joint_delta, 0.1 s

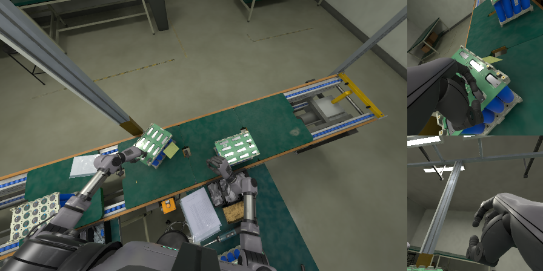R joints -13 -2 86 118 -71 -97, 347 22 1107, 28 93 -24, 38 12 92, 7, tips 16 31 108, 22 62 109, 5 43 74, -11 40 66, -27 38 59. L joints -24 42 95 70 -40 -49, 313 440 962, 0 0 -100, -82 57 0, 6, tips 15 -31 108, 22 -61 109, 5 -43 74, -11 -40 66, -27 -38 60. Torso joints 742. Base. Camera 215 11 1829, 36 7 -93, 20 -98 0

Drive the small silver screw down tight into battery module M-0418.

R500500500500500500501t500501501i500500499m500500499r500500500l500500500 L480524532498509533501t500500500i500500500m500500500r500500500l500500500 B500500500
